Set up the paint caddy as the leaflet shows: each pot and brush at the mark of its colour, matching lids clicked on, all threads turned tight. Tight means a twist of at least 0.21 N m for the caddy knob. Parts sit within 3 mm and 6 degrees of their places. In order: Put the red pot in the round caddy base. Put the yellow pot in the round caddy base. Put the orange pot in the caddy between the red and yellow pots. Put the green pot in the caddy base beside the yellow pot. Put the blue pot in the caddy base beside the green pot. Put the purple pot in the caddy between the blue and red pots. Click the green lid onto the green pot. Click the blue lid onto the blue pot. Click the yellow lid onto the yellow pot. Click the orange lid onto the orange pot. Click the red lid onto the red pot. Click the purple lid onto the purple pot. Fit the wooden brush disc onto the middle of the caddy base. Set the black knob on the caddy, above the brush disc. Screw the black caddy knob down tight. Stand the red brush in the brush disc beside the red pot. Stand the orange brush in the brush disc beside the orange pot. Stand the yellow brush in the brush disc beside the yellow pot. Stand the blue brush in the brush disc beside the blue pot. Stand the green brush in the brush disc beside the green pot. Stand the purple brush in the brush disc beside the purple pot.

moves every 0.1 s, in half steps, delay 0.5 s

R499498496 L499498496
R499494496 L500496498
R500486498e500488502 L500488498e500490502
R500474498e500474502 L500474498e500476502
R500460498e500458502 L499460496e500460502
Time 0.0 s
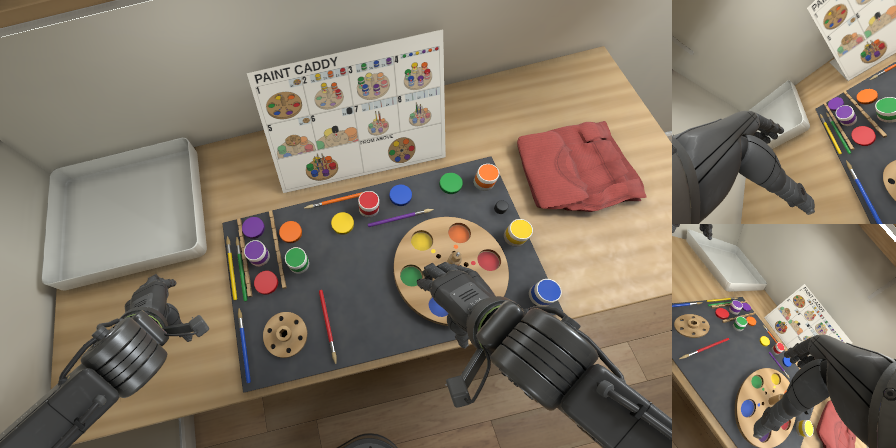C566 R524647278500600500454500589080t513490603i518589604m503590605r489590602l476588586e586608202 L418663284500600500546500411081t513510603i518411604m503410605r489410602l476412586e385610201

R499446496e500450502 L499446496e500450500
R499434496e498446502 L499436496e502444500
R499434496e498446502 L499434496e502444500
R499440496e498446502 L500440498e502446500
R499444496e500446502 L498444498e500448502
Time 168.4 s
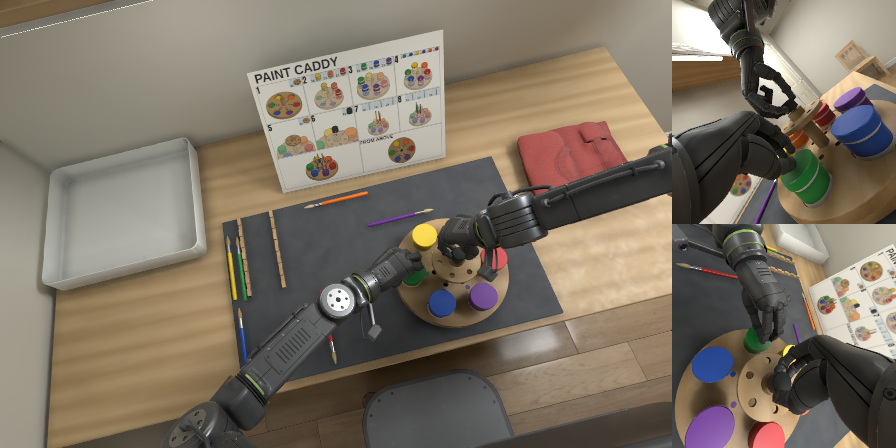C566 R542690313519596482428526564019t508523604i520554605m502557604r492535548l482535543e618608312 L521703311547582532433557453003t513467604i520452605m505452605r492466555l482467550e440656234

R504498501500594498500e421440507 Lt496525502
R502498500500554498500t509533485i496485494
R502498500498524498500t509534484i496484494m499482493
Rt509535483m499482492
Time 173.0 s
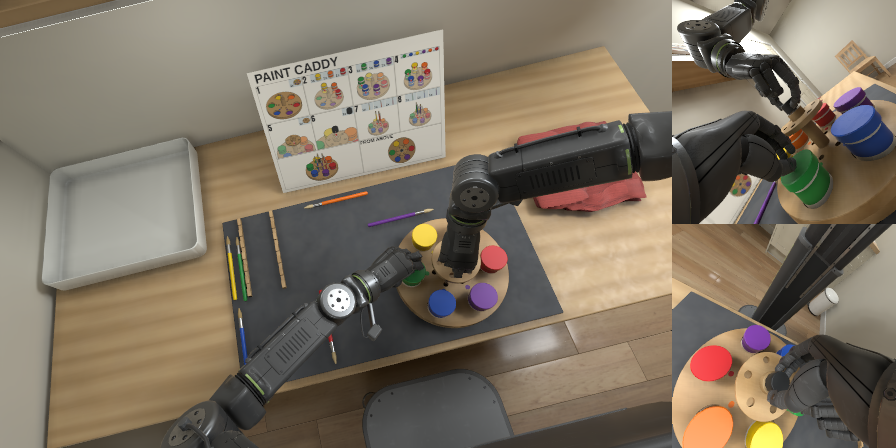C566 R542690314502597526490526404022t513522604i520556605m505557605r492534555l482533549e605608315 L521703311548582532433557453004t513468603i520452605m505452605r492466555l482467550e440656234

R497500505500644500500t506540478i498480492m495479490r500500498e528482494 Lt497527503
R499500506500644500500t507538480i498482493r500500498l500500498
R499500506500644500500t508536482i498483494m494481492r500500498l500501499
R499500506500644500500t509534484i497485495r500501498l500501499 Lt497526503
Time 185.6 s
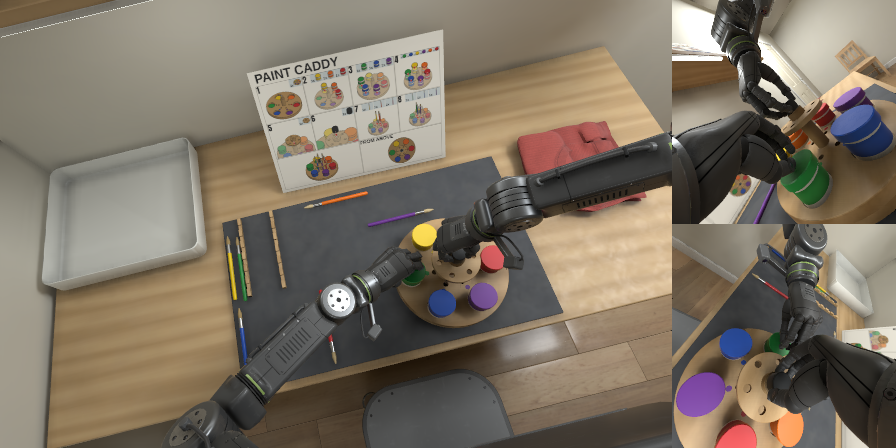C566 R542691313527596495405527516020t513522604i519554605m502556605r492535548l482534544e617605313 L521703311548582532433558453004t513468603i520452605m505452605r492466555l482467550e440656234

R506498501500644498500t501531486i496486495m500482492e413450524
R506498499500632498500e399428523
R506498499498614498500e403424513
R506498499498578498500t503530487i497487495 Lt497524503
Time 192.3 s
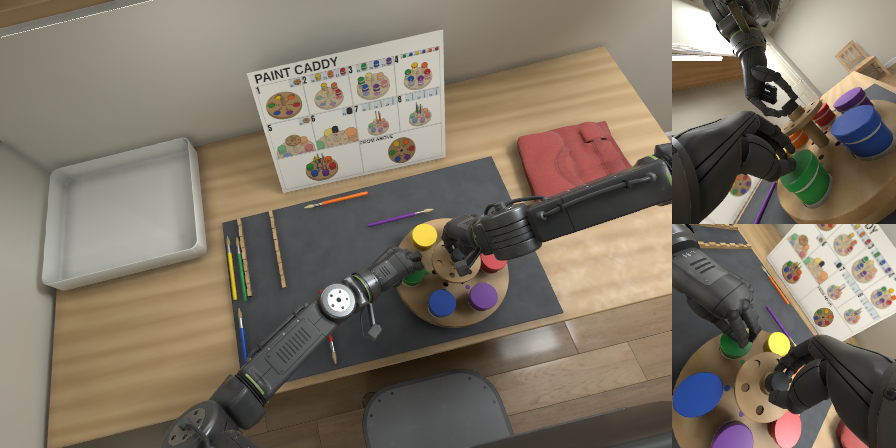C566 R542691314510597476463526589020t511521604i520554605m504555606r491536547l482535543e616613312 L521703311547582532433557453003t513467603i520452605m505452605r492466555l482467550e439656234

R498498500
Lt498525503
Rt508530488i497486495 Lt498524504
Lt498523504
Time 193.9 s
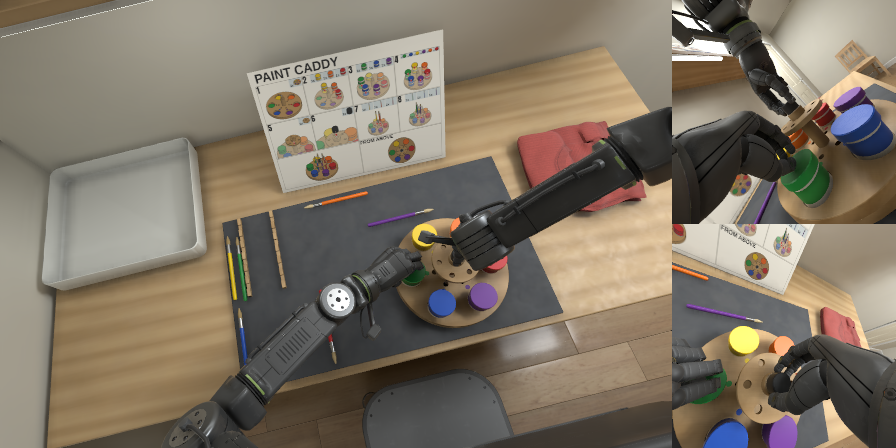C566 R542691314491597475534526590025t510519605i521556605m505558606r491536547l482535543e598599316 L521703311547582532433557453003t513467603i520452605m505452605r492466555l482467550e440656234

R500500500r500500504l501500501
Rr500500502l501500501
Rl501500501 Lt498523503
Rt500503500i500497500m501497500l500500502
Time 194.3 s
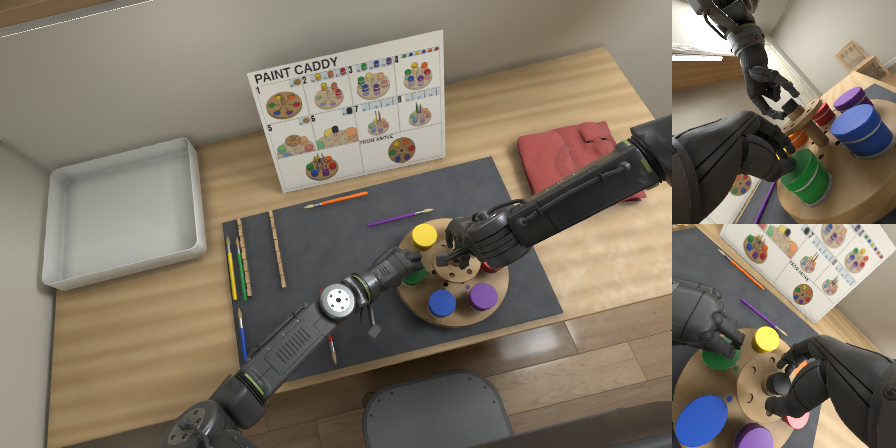C566 R541691314505596474484526595040t512513605i520565605m505567605r491534550l482533546e605600315 L521703311547582532433557453003t513467603i520452605m505452605r492466555l482467550e439656234

Rt500509500i500491500m501492500l500500502
R500500498500502500500t500512500i500488500m500488500
Ri500494500m500491500
R500500500500504500500t501510497i499496498m500496498l500500499 Lt498522504
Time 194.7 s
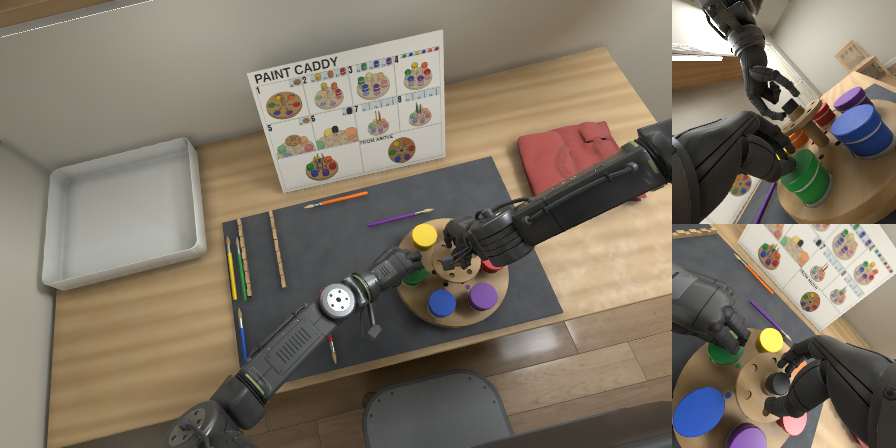C566 R542691314507596474477526594040t512513605i520565605m505566605r492534555l482533548e607601315 L521703311547582532433557453003t513467603i520452605m505452605r492466555l482467550e440656234

Rt503526490i498489496m499490495r500500498l500500498
R502500500500508500500t506539479i497481492m499482490l501500498 Lt498521504
R502498502500524500500t506540478i497481492m499481490r500500497l501501498
R503498503500546500500t506541476i497479491m499478489l501501498 Lt498522503
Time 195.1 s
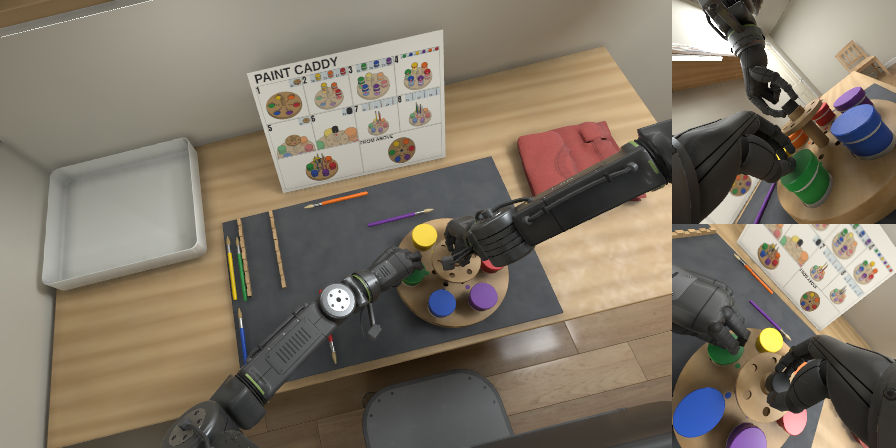C566 R542691314507596474478526594024t512520605i520556606m505557606r492534555l482533550e607601315 L521703311547582532433557453003t513467603i520452605m505452605r492466555l482467550e440656234

R503498503500574500500r500500498e485520503 Lt498523503
R506498501500592500500i499478491r500500498l500500498e462502506
R506500499500594500500t505541476r500500498e448478505
R506498499500584500500e448470503 Lt497524503
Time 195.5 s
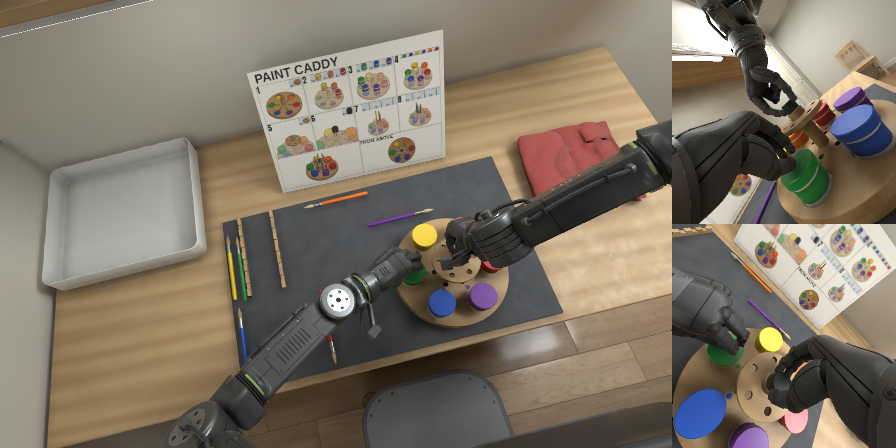C566 R542691314506596474481526595020t513523604i519554604m505557605r492534553l482533548e607602315 L521703311547582532433557453003t513467603i520452605m505452605r492466555l482467550e440656234

R504498499498556500500t503540478r500501498l500500498
Re484488500
Rt502539479m500479490r500501498l500501499
Lt497525503
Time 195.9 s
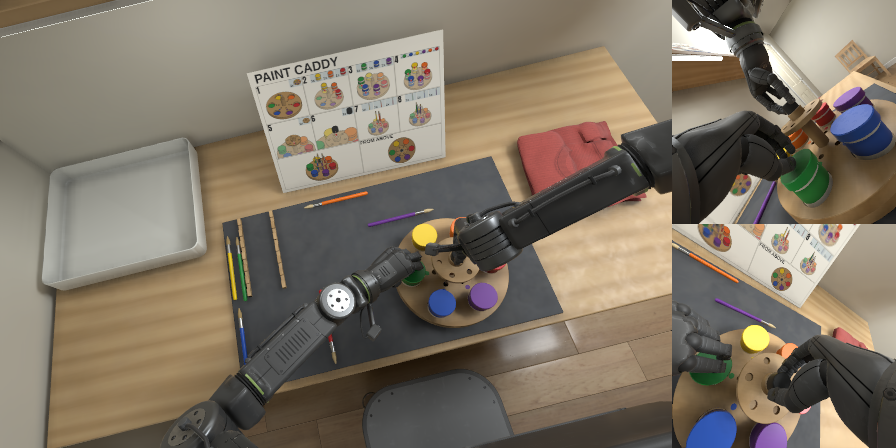C566 R542691314494597475522526594020t514523604i515555604m504557605r492534551l482534546e604604316 L521703311547582532433557453003t513467603i520452605m505452605r492466555l482467550e439656234

hold
Rt501538480m504481491r500501499l500501499
R505498497t499521492i503487496m504490496
R502498498500498502500t500501500i500499500m499500500r500499500l500499500
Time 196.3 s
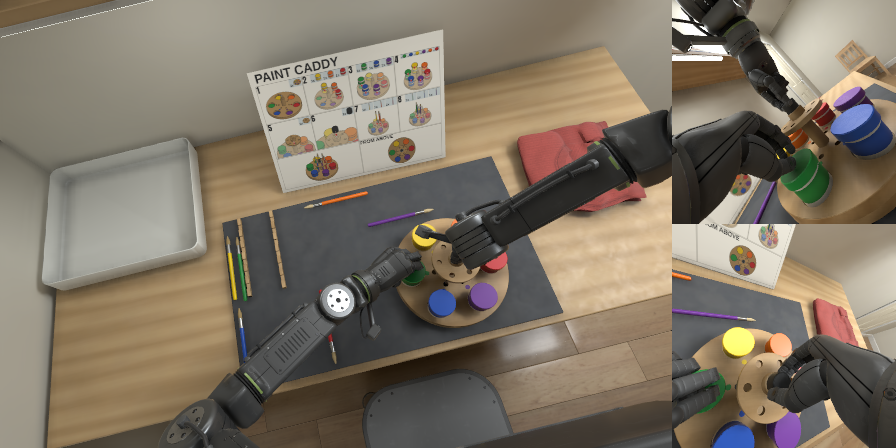C566 R542691314487597477550526583020t514523604i515555605m504557605r492534549l482534544e597601316 L521704311548582532433557453003t513467603i520452605m505452605r492466555l482467550e439656235

R502500498500496502500t500499500i499501500m497500500r500499501l500499501
R502500498i498502500m498501500 Lt497524503
R502500498500482500500t500499500i499502500m499502500
R500500500500460500500t500499500i499502500m499503500
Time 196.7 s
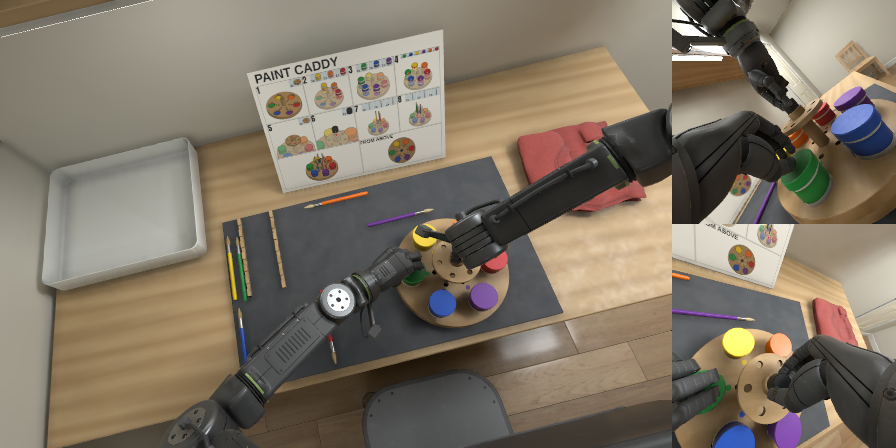C566 R542691314487597477550526582020t514523604i514555604m503556605r492535547l482535543e596600316 L521703311548582532433557453003t513467603i520452605m505452605r492466555l482467550e439656234

R498500500500432500500t499490499i501510500m500509500r500500502l501499502e513480499 Lt497523504
R498500502500408500500t498490499i503511500m503507500l501499503e529482498
R496498499500390500500t499494500i503507500m504505500r500499505e556508496
R496500499500382500500t499499500i504500500r500499503e575530494
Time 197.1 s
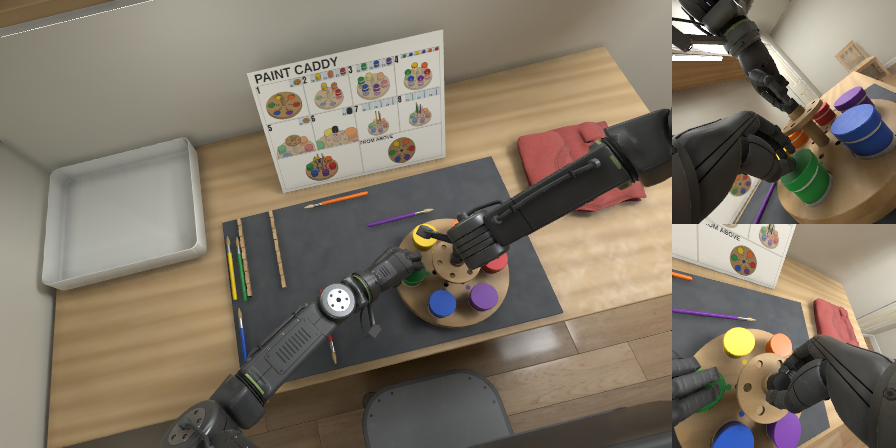C566 R542691314487597477549526583024t514520605i514558605m501557605r492534548l481534544e597600316 L521704311548582532433557453003t513467603i520452605m505452605r492466555l482467550e439656234

R498500498500380502500t500502500i503497500m502501500r500499503l500500501e576532490
R498500500500380502500i503497500l500500501e559514491
R498500498500388502500m501500500r500500502l500500501e549510490 Lt497524503
R498498498500398502500i501500500l500500501 Lt497525503
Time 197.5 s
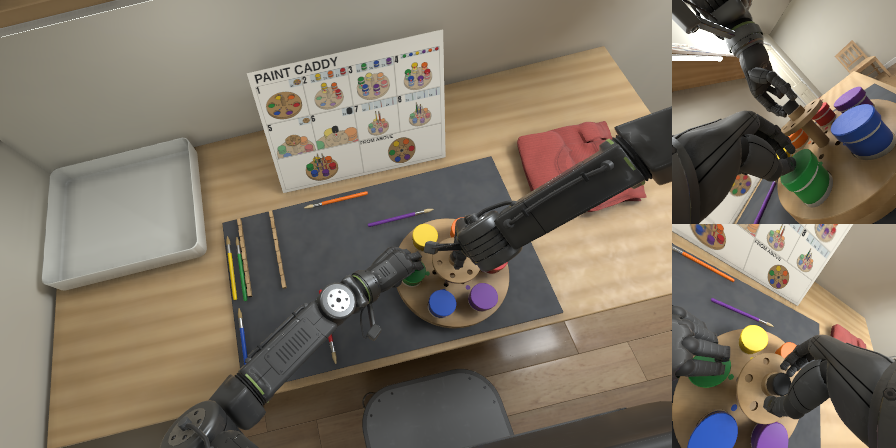C566 R542691314498597474511526596042t513512604i515568605m502565605r492534550l482533546e599598316 L521703311548582532433558453003t513467603i520452605m505452605r492466555l482467550e440656234

R498498498502424502500l500500501
R500498500502456502500r500501501l500500502
Lt497526503
hold
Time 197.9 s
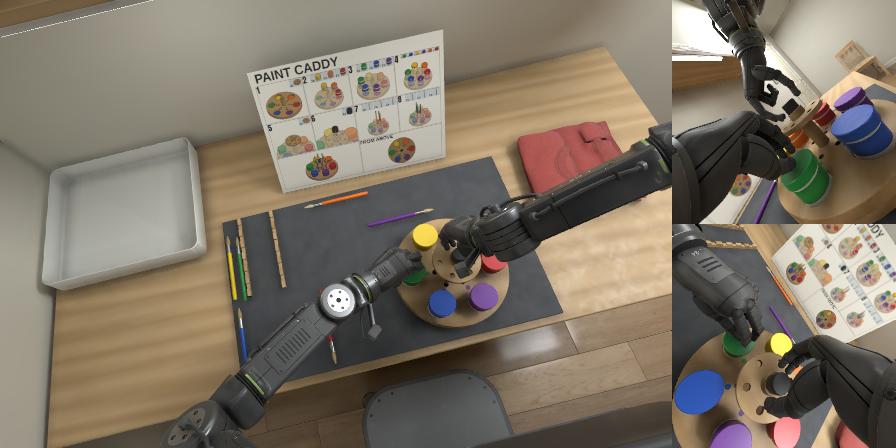C566 R542691314516596478446527580040t513513604i519566605m505566605r492533554l482533547e610602315 L521703311547582532433557453003t513467604i520452605m505452605r492466555l482467550e439656234

Lt497527502
hold
Rt500503500i500497500m500497500
Rt500508500i500492500m500492500 Lt497527503
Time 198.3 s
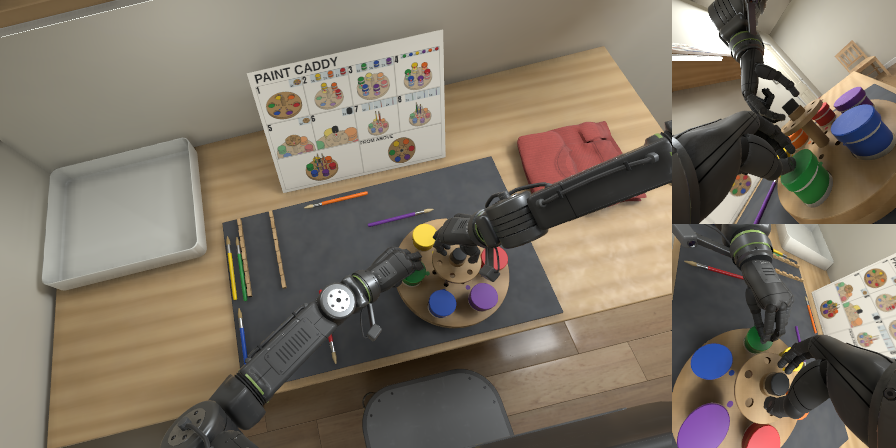C566 R542691314522597487418526551040t513513604i520566605m505566605r492534555l482533549e613601314 L521703311548582532433557453003t513467604i520452605m505452605r492466555l482467550e439656234

R500500498498502500500t499512500i500488500m500488500
Rt499511500i500489500m500489500
R500500500500504500500t500497500i500495500m500495500 Lt497526503
R500500500500504500500t501507498i499497499m500496498
R500500500500508500500t503526491i498489496m500489494r500500498l501500499 Lt498525503
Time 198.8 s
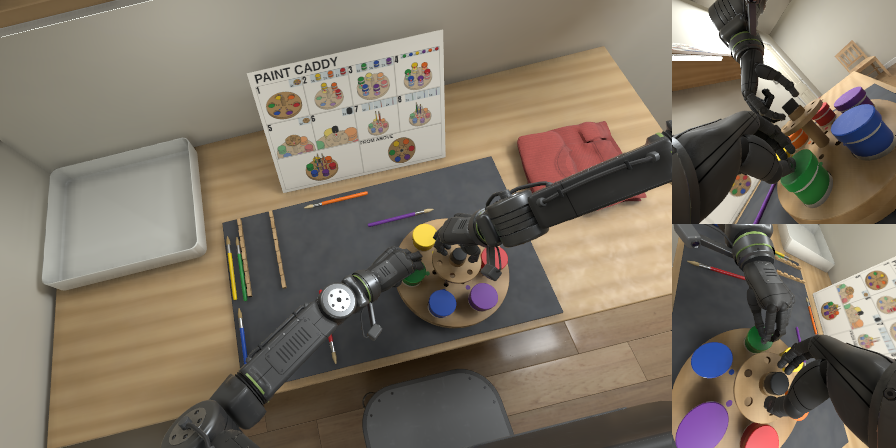C566 R542691314522597487418526550037t513514604i520564605m505564605r492534556l482533550e614601314 L521703311548582532433557453004t513468603i520452605m505452605r492466555l482467550e439656234

R500500500500522500500t505541480i497482492m499482490l501500498
R500500500500540500500t506543477i497480491m499479489r500500497 Lt498524504
R502500500500564500500t507543476i497479491m499478488l500500498 Lt498523504
R502498502500582498500r500500498l500500498
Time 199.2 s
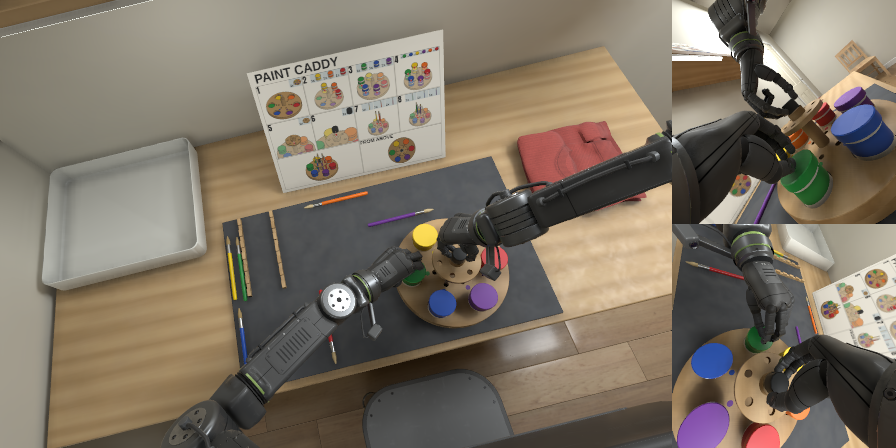C566 R542691314522597486418526551024t512518605i520555606m505555606r492534556l482533550e614601314 L521703311548582532433557453004t513468603i520452605m505452605r492466555l482467550e439656234

R502498502500592498500t508542477m501478489r500500498 Lt498523503
R502498500500596500500t509540480i494483493m500479490r500500498l500500498e479528503
R502500500498598500500t510537482i494485494m499481491r500500498e470518506
R502500500498598500500t510533485i495487495m501483492r500500498l500501498e455492510
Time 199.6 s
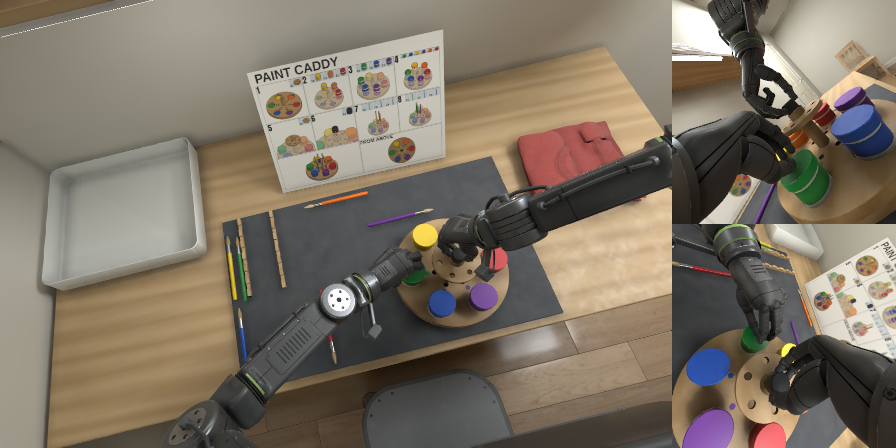C566 R542691314520597483427526563020t511521604i520554605m503554605r492534553l483533548e614603314 L521703311547582532433557453004t513468603i520452605m505452605r492466555l482467550e439656234

R504500501498598500500t509531487m504486494r499500498e431462513
R502500500500596498500t509530488i496487495e420446511 Lt499522504
R502500500500590498500t509528489m501486494r500501499l500501499e428452509
R500500500498576498500i496488496r500501499e444466504
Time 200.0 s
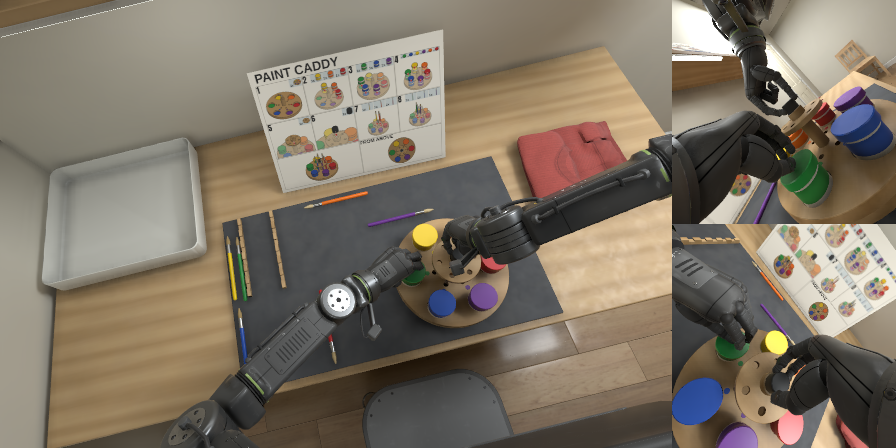C566 R542691314508597476470526592019t509522604i522552605m501554605r492534551l482533545e614609314 L521703311547582532433557453003t513467603i520452605m505452605r492466555l482467550e439656234

R502500500498552500500t509527490 Lt499522503
Rt510529488i497487495m501483493r500501499
Rt511530488 Lt498523503
Lt498524503
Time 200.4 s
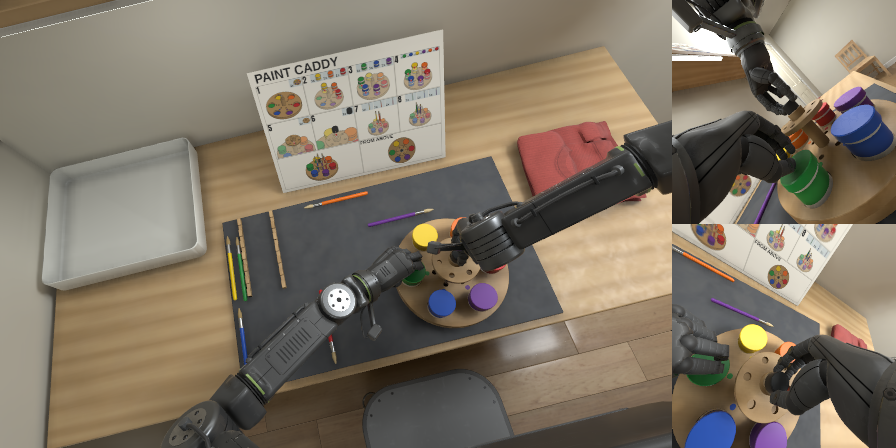C566 R542691314493597475524526593020t509521604i521553605m504555605r491534549l482534544e604605316 L521703311547582532433557453003t512467603i520452605m505452605r492466555l482467550e439656234

hold
hold
Rt506516496i498493498m500491497
R500498498500496500500t500501500i500500501m500499500
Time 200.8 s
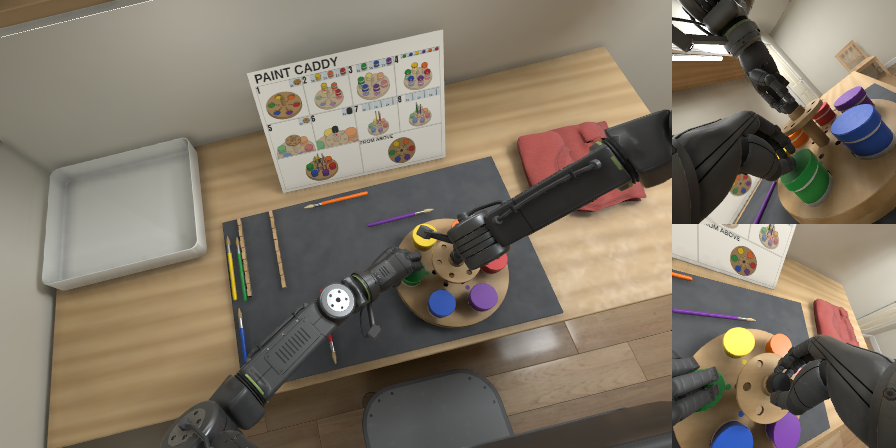C566 R542691314487597477549526583020t509521604i520552605m505556605r492535548l482535543e597601316 L521704311547582532433557453003t513467603i520452605m505452605r492466555l482467550e440656234

R500500498500474500500t500499500i500501500m500501500e500486500
R498500500500450500500t501499500i500502500m500502500
R498500500498424500500t501499500i500502499m500502500
R498500500498408500500t500498500i500502500m500503500e535494498
R498498500500406502500t501493500i500509500m500508500r500500502l500499501e554512496 Lt499523504
R498500500500416502500t502493500i499510500r500499503l500498504e561530495 Lt499522504
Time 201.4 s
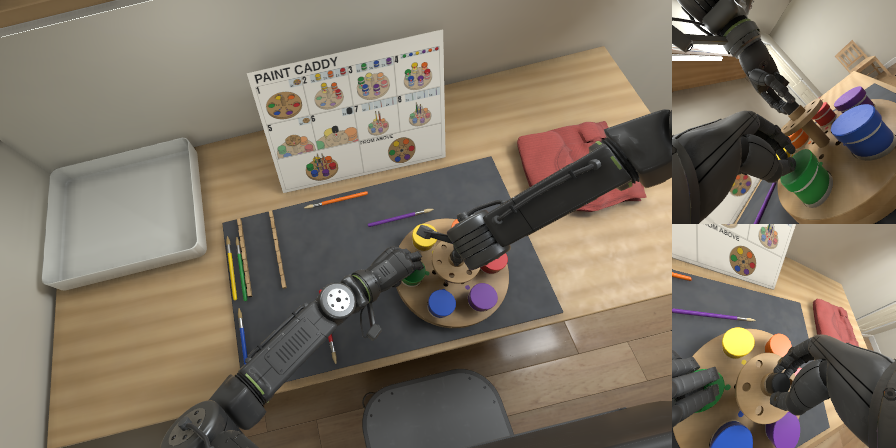C566 R542691314487597478548526584022t508520604i521553606m505556605r492535547l482535543e597600316 L521703311547582532433557453003t513467603i520452605m505452605r492466555l482467550e440656234

R500500498500444502500t503496500r500497504l500499503
Ri499503500m500501500r500499505
Rl500500501 Lt498524503
Rr500501503l500500501
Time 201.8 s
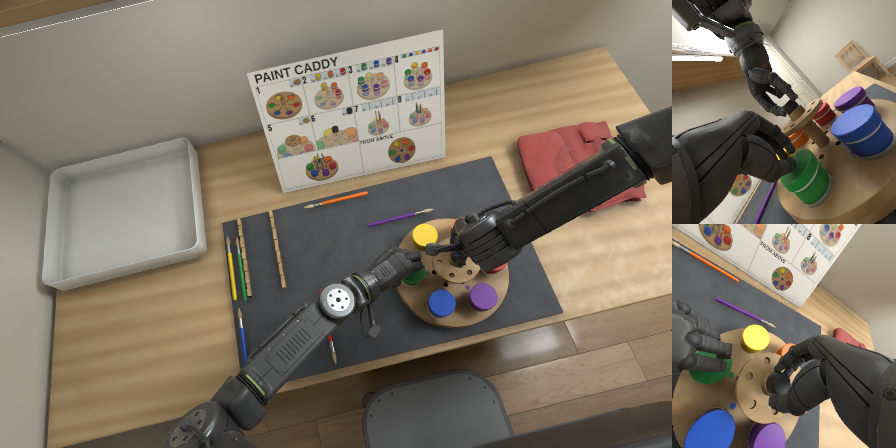C566 R542691314497596474514526595026t509518604i521556605m505559605r492535547l482535543e599598316 L521703311548582532433558453003t513467603i520452605m505452605r492466555l482467550e440656234

Rr500500502l500500501
Rl500500501
Rt501506500i500494500m500494500l501499503 Lt498525503
R502500500500502500500t501512500i500489500m500488500
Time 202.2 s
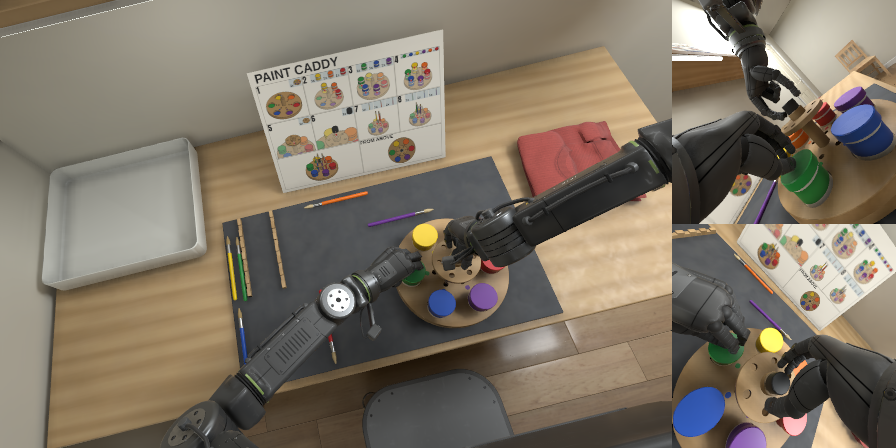C566 R542691314507596474477527594040t512512604i520566605m505566605r492533553l482534546e607601315 L521703311547582532433557453003t513467604i520452605m505452605r492466555l482467550e439656234

Rt500512500i500488500m500487500 Lt498526503
R502500500500504500500t500509500i500495500m500494500
R500500500500504500500t500507498i499497499m500495498
R500500500500504500500t502524491i498489496m499487494r500500498l500500498 Lt498527502
R502500500500514500500t505538481i497481492m499479489
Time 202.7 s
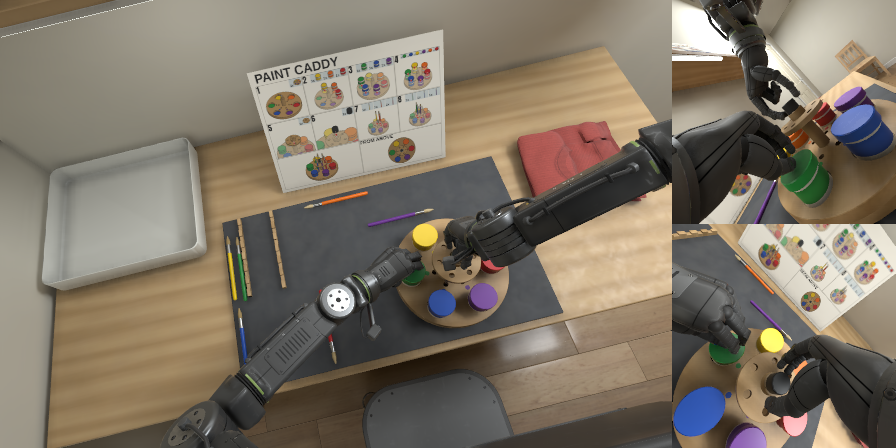C566 R542691314506596474477527594034t512515604i520562605m505562606r492534555l482533549e607601315 L521703311547582532433557453003t513467604i520452605m505452605r492466555l482467550e439656234

R502498500500534500500t506542476i497479491m499477487r500500497l501500498
R504498501500560500500t506543476i497479491m498476487l501500498
R506498501500584498500r500500498e472514504 Lt498527503
R508498500498596498500t508542477i500479492m500476488r500500498l500500498e454490504
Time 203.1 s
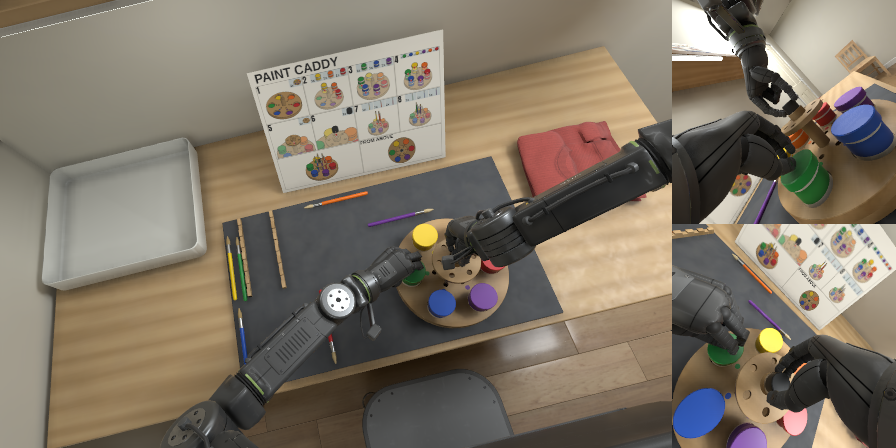C566 R542691314506596474479527594023t513520605i520556605m505557606r492534555l482533550e607601315 L521703311547582532433557453003t513467604i520452605m505452605r492466555l482467550e439656234

R511498498498594498500t510541478i502480492m500477489r500500498l500500498e446474504
R509498498498572498500t512539480i502482493m501478489r500500498e454474502 Lt497526504
R507498497498544498500t514535484i500486495m499480491r500500498l500501498e469480501
Rt516531487i499488496m500482492r500501498
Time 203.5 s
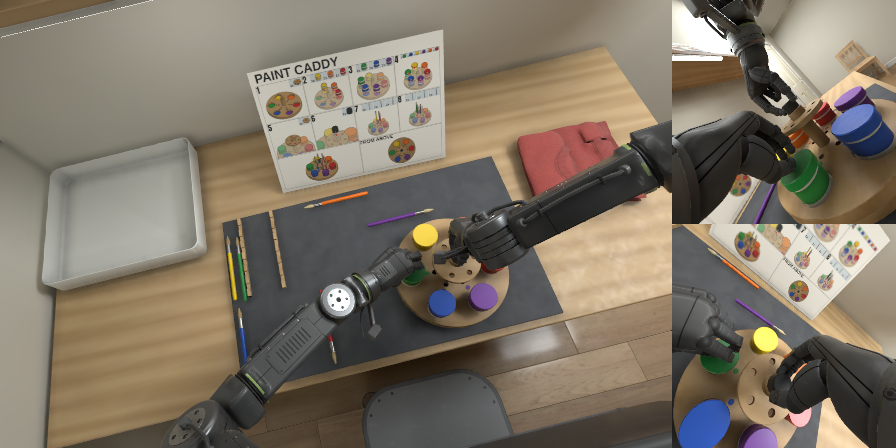C566 R541691314501596474494526596020t510522604i517554604m504556605r492534552l483533547e606604315 L521704311548582532433558453004t513468603i520452605m505452605r492466555l482467550e440656234

Rt516527489i497490496m503485493 Lt498526503
R500498500500502502500t515525490i497490496m501486494l500501499
Rt515523492i497491497r499501499
hold
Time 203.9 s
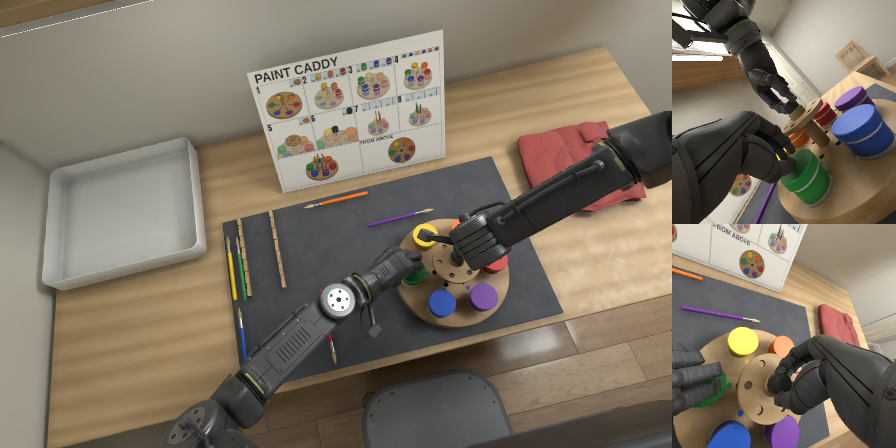C566 R542691314488597477546526585018t504523603i520552604m501555605r492533550l483533545e598601316 L521704311548582532433558453003t513467603i520452605m505452605r492466555l482467550e439656234

Rt515526490i497489496l500501499
Rt512520493i497491497m499488495
R498498502498500500500t504507499i499497499m499496499l500500501
R498498502498494500500t500499500i500501500m500501500l500499501 Lt499524503
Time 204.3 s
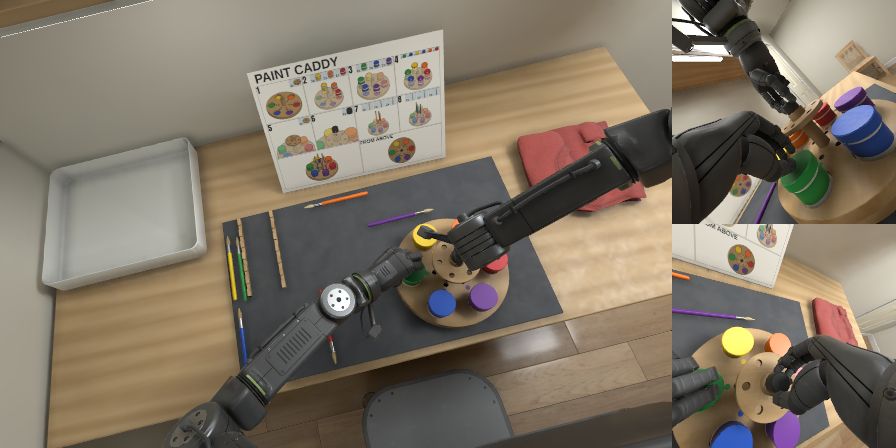C566 R542691314487597478550526583019t506523604i521553605m505556605r492534548l482534544e597600316 L521703311547582533433558453004t512468603i520452605m505452605r492466555l482467550e440656234

R498498502498474500500t500499500m500502500
R498500500500450500500t501499500i500502500m500502500
R498500500500424500500t501498500i500502500m500502500
R498500500500408500500t502495500i500506500m500505500r500500501l501500501 Lt499524504
R496498499500406500500t504491500i500510500m500509500r501498503l500500502e548510496 Lt499523504
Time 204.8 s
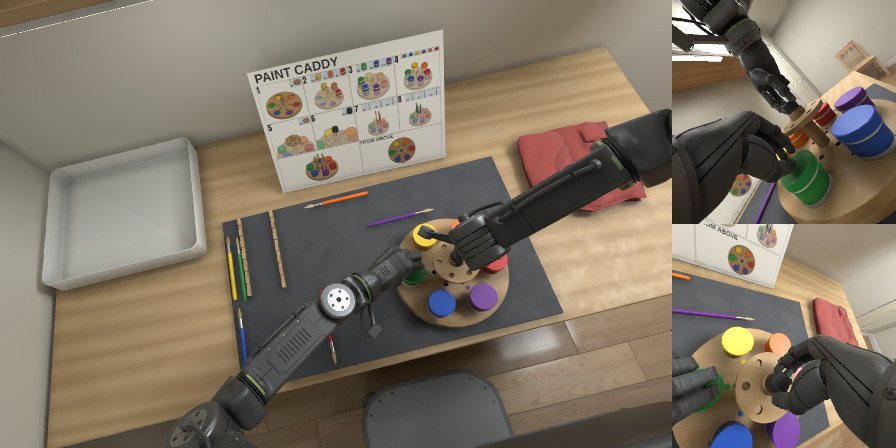C566 R542691314487597478550526583021t506521604i521554605m505556606r491535548l482535543e597600316 L521703311547582532433557453004t512468603i520452605m505452605r492466555l482467550e440656234

R498500498500418500500t504494500i499508500m500506499r500499505l500499503e554522496
R500500498500446502500t504498500l500499502
R500500500500472502500r500500502l501498503 Lt499524503
R500500500r500500502 Lt499525503
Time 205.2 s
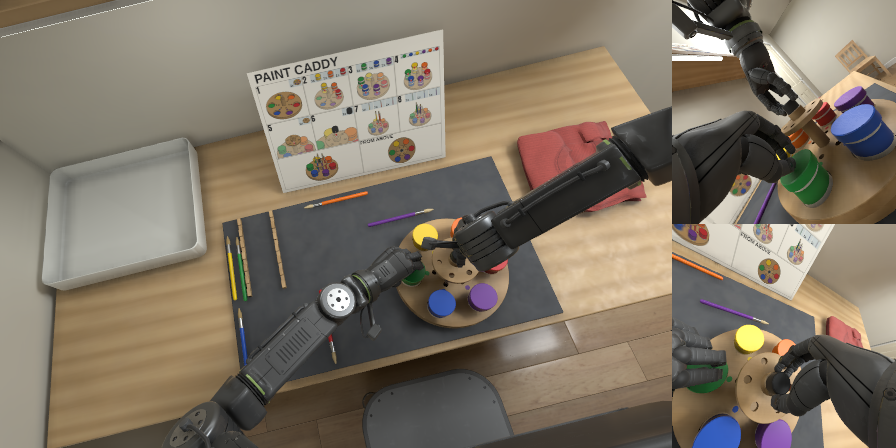C566 R542691314495597474521526594026t507519604i521557605m505559606r491535548l482534543e598599316 L521703311547582532433558453003t513467603i520452605m505452605r492466555l482467550e440656234

R500500500
Rr500500502l500500501
hold
Rt500506500i500494500m500495500l500501502 Lt499525503
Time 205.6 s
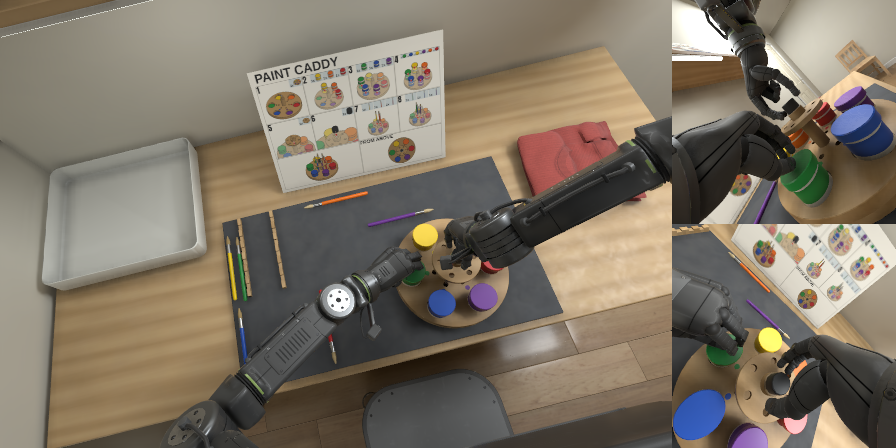C566 R542691314506597475479526594040t511512604i520566605m505565605r491534552l482533546e606600315 L521703311547582532433557453003t513467603i520452605m505452605r492466555l482467550e439656234

R502500500500502500500t500511500i500489500m500490500r500500501
Rt500511500i500488500m500489500 Lt499525503
R502500500500504500500t500505500i499498500m500495500
R500500500500504500500t501509498i499499499m500499499r500500499l500500499
R500500500500504500500t503526490i498491496m500492495r500500498l500500498
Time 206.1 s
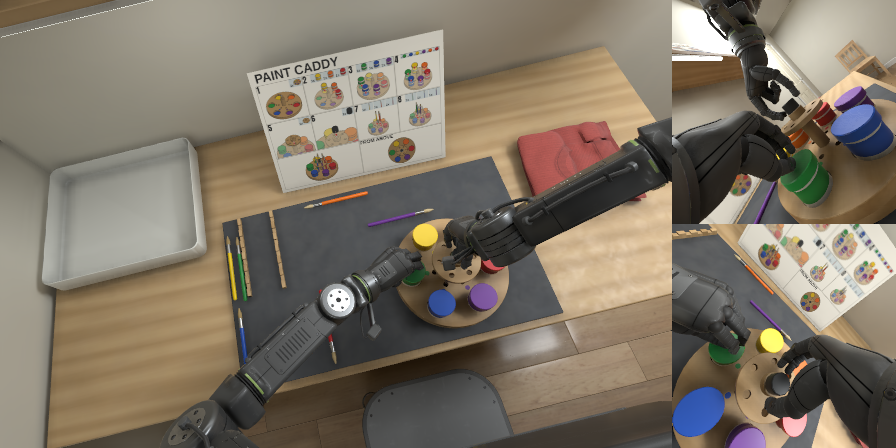C566 R542691314507596474477526594040t512513604i520565605m505565605r492534555l482532549e607600315 L521703311547582532433557453003t513467603i520452605m505452605r492466555l482467550e439656234

R500500500500514500500t505539481i498482493m499484492r500500497l501500498
R502500500500534500500t506539479i498482493m499483492l501500498
R503498503500560500500t506541478i497479492m499479491r500500498l501500498e485514503
R506498501500584500500t506541477m499478490r500500498e471508502
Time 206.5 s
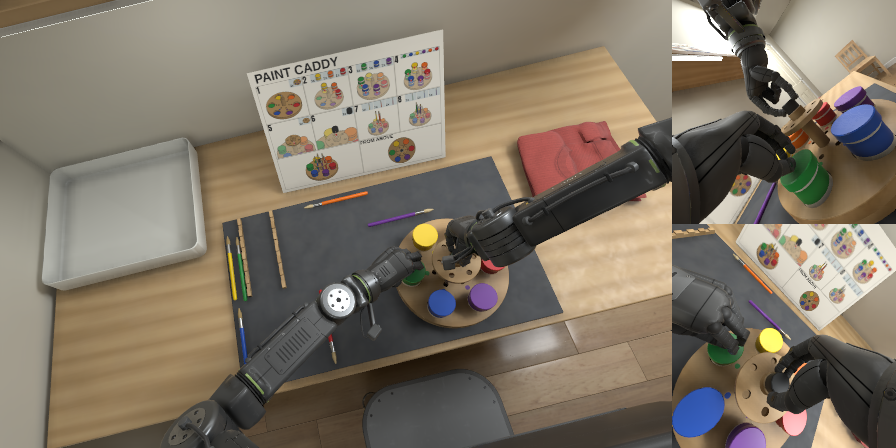C566 R542691314506596474478526594024t512519605i520556605m505557605r492534556l482533550e607601315 L521703311547582532433557453003t513467603i520452605m505452605r492466555l482467550e439656234

R508500502500596500500t508541477r500500498l500500498e458498503
R506500499500592500500t511541477i497482492r500500498e450484503
R506498499498572498500t514539479i496484493r500500498l500500498 Lt499524504
R508498500498544498500t517536482i496487495m494480492r500500498e475488501
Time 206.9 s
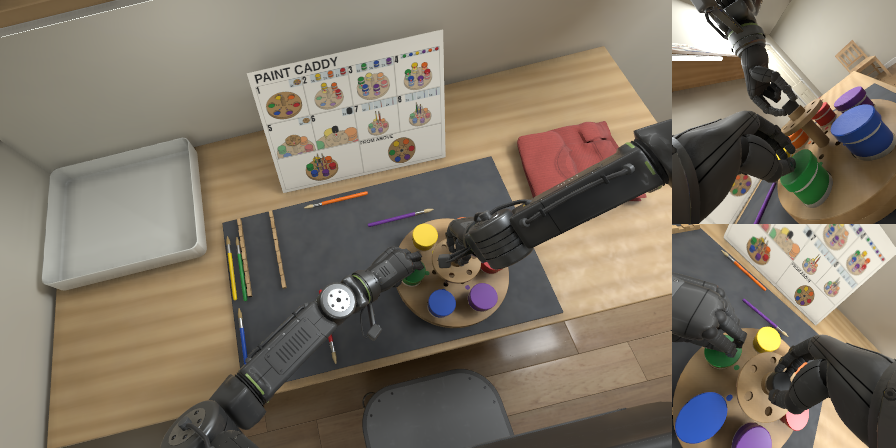C566 R542691314503596474490526596020t511523604i520554604m505557604r492533553l483533548e606602315 L521703311547582532433558453003t513467603i520452605m505452605r492466555l482467550e439656234

Rt520533484i496490496m493480492r500501498l500501498
Rt522531486i497491496m493481492 Lt498525503
Rt522530487i497492496m496482492 Lt497526503
Rt521529487m500482492r500501499l500501499
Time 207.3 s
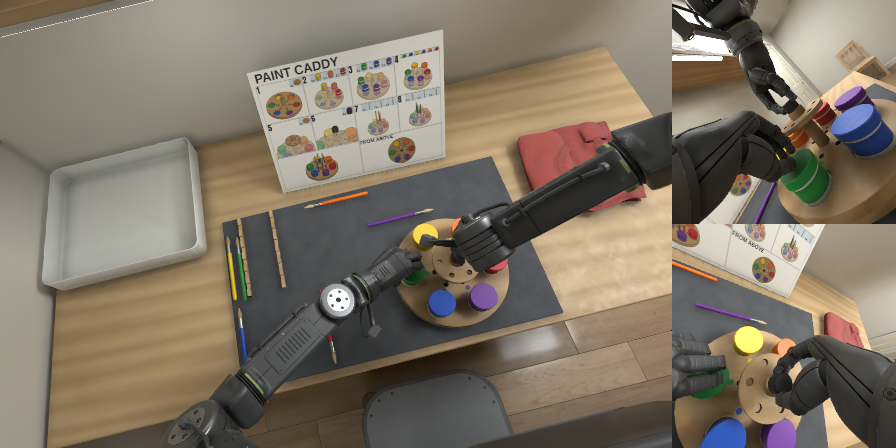C566 R541691314489597476538526589017t502524603i522550604m511558604r492533550l482533546e600602316 L521704311548582532433558453003t513467603i520452605m505452605r492466555l482467550e439656234

Rt514523492i497493497m501486495 Lt497527503
R506500501498502500500t504508498i498497499m500495498
R506498499498496500500t491499499i500500501m500501500r500499501l500499501
R506498499498476500500t491498499i500501500 Lt497528503
